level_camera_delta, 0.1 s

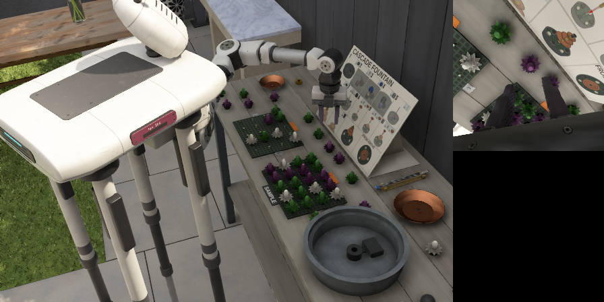R 248 1006 1463, 0 100 0, 97 0 -22, 38. Base. Camera 1959, -6 60 80, 99 10 0

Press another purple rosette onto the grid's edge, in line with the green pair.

R500500500 B487472505
